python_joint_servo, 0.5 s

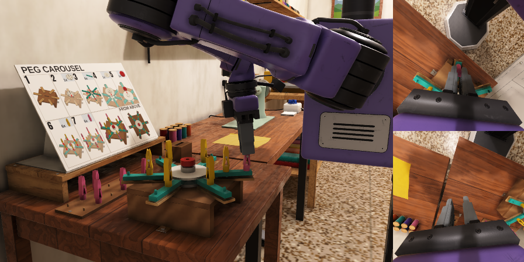R joints 136 72 59 129 -34 -113 64, 380 -261 216, 0 0 -100, -45 89 0, 24. L joints 113 36 77 139 84 87 -81, 258 54 147, -10 -5 -99, -45 89 0, 11. Torso joints 675. Base. Camera 69 793 346, 38 -90 -21, -92 -39 -1
right.servo_j([2.373, 1.258, 1.036, 2.255, -0.600, -1.969, 1.115])
right.gripper.move(0.024)
left.servo_j([1.977, 0.628, 1.344, 2.426, 1.458, 1.513, -1.405])
left.gripper.move(0.011)
torso.move(0.675)
base.move(0.000, 0.000, 0.000)

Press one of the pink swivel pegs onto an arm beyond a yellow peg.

right.servo_j([2.373, 1.259, 1.035, 2.255, -0.601, -1.968, 1.115])
left.servo_j([1.966, 0.623, 1.335, 2.425, 1.448, 1.500, -1.397])
left.gripper.move(0.000)
